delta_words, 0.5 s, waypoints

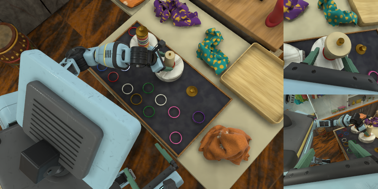R -53 648 -10, -57 40 72, 79 4 61, 110. L 42 911 441, 58 78 22, 35 0 -94, 72. Base. Camera 1004, -8 95 29, 100 9 0

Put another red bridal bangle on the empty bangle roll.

R right 0 L left 187 down 16 away 59 ccw 32 B500500500
